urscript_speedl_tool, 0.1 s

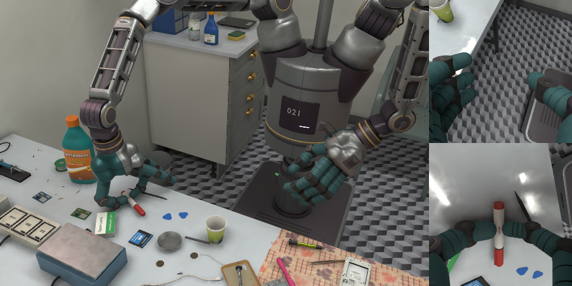R -267 866 971, 13 99 11, 76 -17 63, 8, tips 0 -21 208, 37 146 220, 0 15 210, -37 152 217. L 273 769 964, -70 71 6, 9 1 100, 96, tips 0 63 232, 37 -61 235, 0 -61 235, -37 -61 235. Camera 873, 1 55 84, 100 -1 0

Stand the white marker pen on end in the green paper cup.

speedl(in_tool([-0.001, 0.002, -0.021, 0.00, 0.00, 0.00]), a=5) # right
rq_move(255) # right
set_thumb([0.000, 0.000, 0.000]) # right
set_index([0.000, -0.039, 0.021]) # right
set_middle([0.000, -0.014, -0.009]) # right
set_ring([0.000, -0.022, 0.014]) # right
speedl(in_tool([0.000, 0.000, 0.000, 0.00, 0.00, 0.00]), a=5) # left
rq_move(133) # left
set_thumb([0.000, 0.000, 0.000]) # left
set_index([0.000, 0.000, 0.000]) # left
set_middle([0.000, 0.000, 0.000]) # left
set_ring([0.000, 0.000, 0.000]) # left
